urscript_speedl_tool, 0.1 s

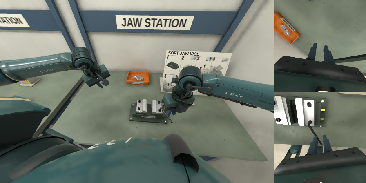R 161 385 230, -1 100 2, 98 1 20, 19. L -189 346 390, 2 93 38, -83 22 -51, 24. Base. Head 20 46. Camera 521, 0 72 69, 100 0 0

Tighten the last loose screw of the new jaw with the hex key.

speedl(in_tool([0.090, -0.058, -0.001, 0.07, 0.09, -0.43]), a=5) # right
rq_move(209) # right
speedl(in_tool([0.000, 0.000, 0.000, 0.00, 0.00, 0.00]), a=5) # left
rq_move(199) # left
set_base([0.004, 0.000, 0.00])
set_head([0.00, 0.00])
